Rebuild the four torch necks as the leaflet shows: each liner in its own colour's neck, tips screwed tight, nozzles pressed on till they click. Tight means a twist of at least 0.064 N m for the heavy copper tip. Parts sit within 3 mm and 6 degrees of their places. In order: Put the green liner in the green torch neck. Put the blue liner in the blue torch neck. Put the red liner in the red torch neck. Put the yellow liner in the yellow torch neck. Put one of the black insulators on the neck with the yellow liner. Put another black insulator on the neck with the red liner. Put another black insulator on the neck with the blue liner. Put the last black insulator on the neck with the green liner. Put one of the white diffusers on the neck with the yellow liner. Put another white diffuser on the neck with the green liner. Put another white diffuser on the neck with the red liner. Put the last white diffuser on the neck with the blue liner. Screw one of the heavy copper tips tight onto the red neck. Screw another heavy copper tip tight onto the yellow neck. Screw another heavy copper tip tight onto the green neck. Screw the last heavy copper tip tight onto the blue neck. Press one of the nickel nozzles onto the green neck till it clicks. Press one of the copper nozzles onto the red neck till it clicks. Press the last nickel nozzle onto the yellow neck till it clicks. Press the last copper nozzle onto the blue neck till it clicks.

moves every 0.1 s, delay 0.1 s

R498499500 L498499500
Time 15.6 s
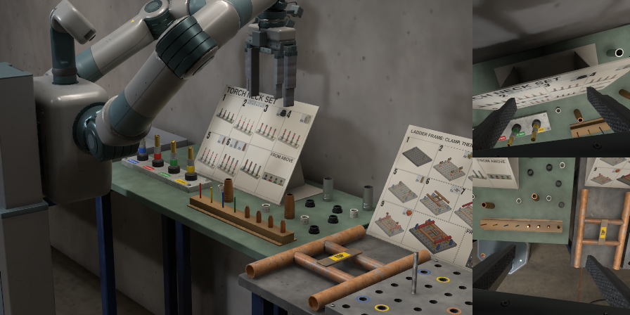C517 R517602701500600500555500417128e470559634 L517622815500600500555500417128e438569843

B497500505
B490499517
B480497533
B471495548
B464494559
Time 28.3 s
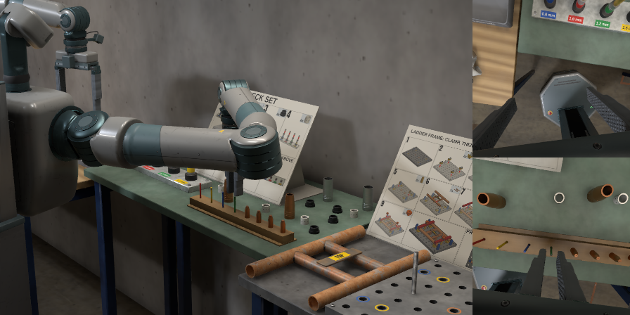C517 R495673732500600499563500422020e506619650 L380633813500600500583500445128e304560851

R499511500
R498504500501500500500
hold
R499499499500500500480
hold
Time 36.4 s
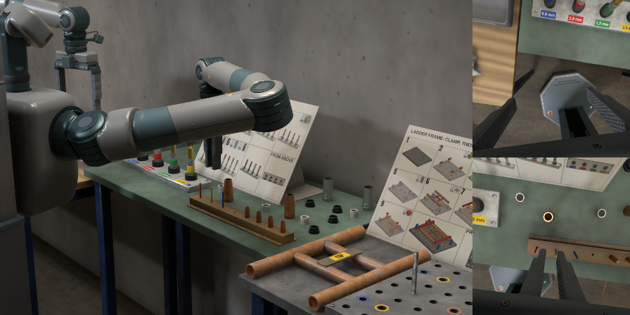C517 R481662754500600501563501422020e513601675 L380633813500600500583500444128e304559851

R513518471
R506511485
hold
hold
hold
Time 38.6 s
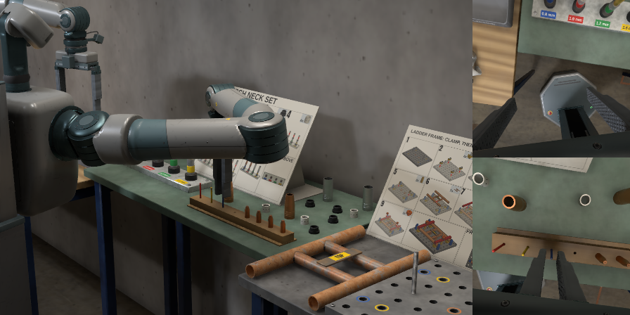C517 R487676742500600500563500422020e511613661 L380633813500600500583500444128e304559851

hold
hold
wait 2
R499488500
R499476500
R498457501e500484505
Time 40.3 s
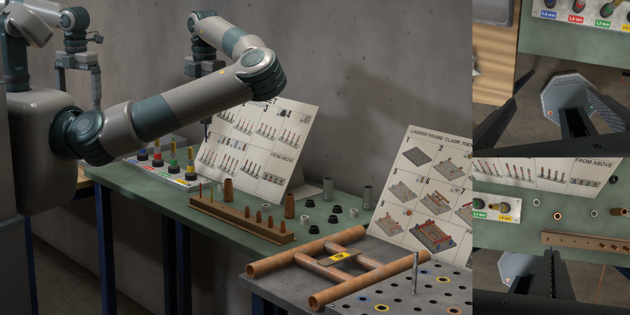C517 R474630765500600499563499422003e510583688 L380633813500600500583500444128e304559851

R464492559e484472563
R464498559e482477563
R464502559e481483564
R464506559e479488564
R464509559e477492563
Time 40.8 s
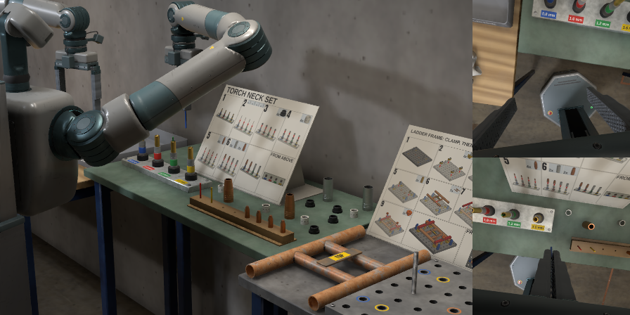C517 R459628791500600499563499422003e502571716 L380633813500600500583500444128e304559851

R465511559e475496562
R465512558e473500561
R465512558e470502560
R465513558e468505558
R466513559e465507557
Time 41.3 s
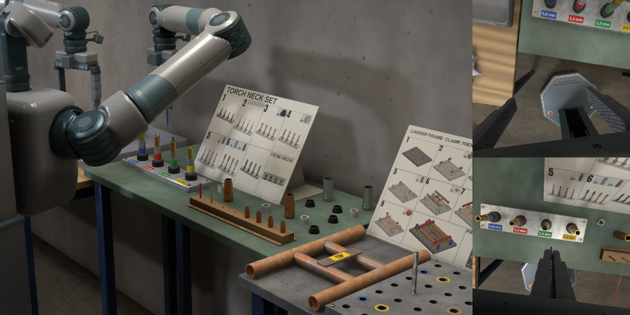C517 R443633817500600499563499422003e491568744 L380633814500600500583500444128e304559851

R466513558e463510555
R466513558e460512554
R466514558e457514552
R467515558
R469516555
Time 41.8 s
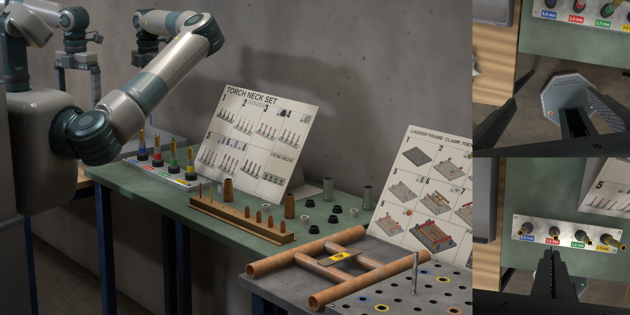C517 R428639843500600499563499422003e473572768 L379633814500600500583500445128e304559851

R476516543
R484514529
R493509514
hold
hold
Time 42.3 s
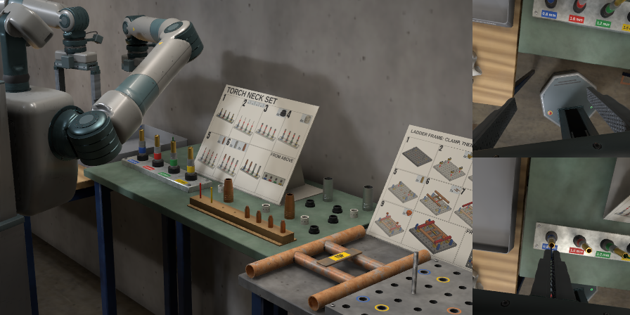C517 R419645859500600499563500422003e459578783 L379634814500600500583500444128e304559851

hold
hold
hold
hold
R501499498
R502499497
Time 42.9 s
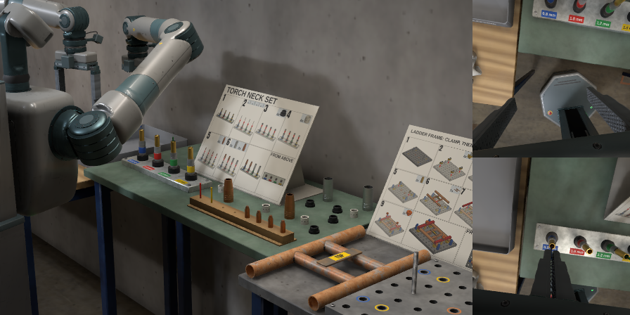C517 R419645859500600500563500422003e459579783 L379633814500600500583500445128e304559851

hold
hold
hold
R500508498
R500518498
R500528498
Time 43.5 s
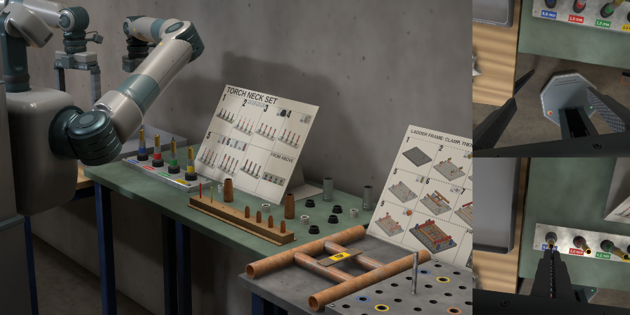C517 R419646859500600500563500422003e459579783 L379633814500600500583500444128e304559851

R501531498
R501529499e504513504
R501523498
R500513498
hold
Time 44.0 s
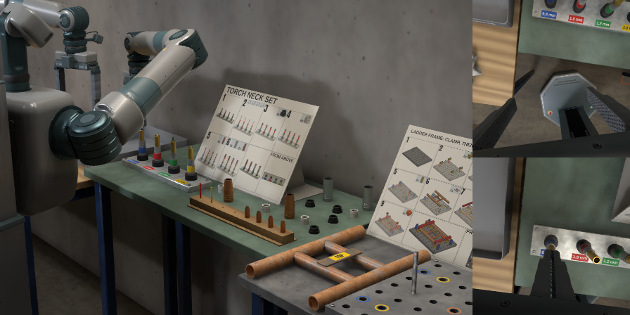C517 R419658859500600500563500422003e461584784 L379633814500600500583500444128e304559851

hold
hold
R500499499500500500517
hold
hold
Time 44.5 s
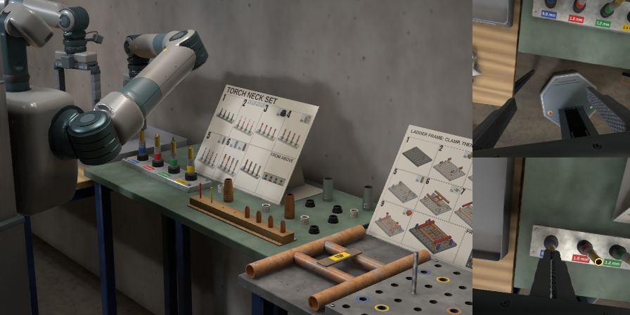C517 R419660858500600500563500422018e462585785 L379633814500600500583500444128e304559851

hold
R500498498
R501490498
R502479496
R507467487
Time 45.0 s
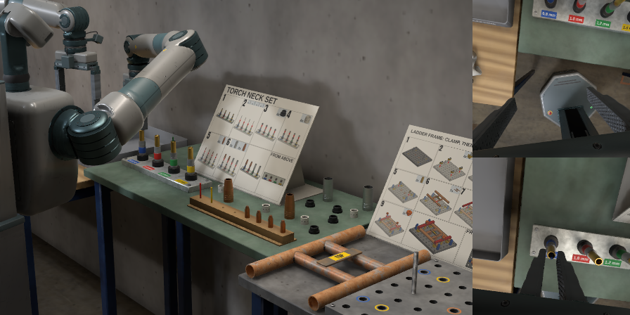C517 R419659858500600500563500422020e461585785 L379633814500600500583500444128e304559851

R512461474
R520467460
R526478450
R530491444e542488457
R531499442e542492455
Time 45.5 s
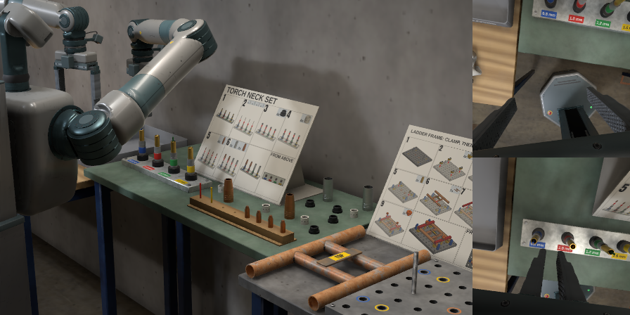C517 R425646847500600501563500422020e470576774 L379633814500600500583500444128e304559851

R530505441e541497455
R530508441e541502454
R530512441e539505454
R530514442e536507453
R529515443e534510452
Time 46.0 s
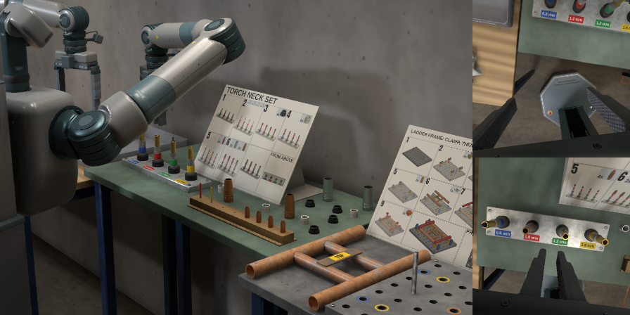C517 R439648822500600501563501422020e489574753 L379633814500600500583500445128e304559851

R529516443e532513451
R529516443e530515449
R529517443e528516447
R529517443e526518445
R528517444e523520444
